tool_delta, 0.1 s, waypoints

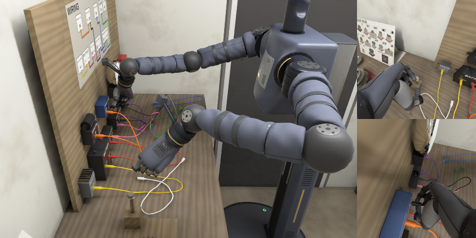R -277 592 1089, -45 83 -33, 10 42 90, 0, tips 11 37 105, 19 56 108, 6 45 63, -10 43 56, -22 42 51. L -88 549 667, -25 84 47, 71 -17 68, 10, tips 17 -29 106, 17 -65 108, 7 -43 74, -10 -40 66, -21 -39 59. Base. Camera 781, 1 51 86, 100 -1 0

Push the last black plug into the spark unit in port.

R510499505500501500501t509519489i504480485m500500500r500500500l501499501 L501498501500500498502t500500500i500499500m500500500r500500499l500500500 B500500501
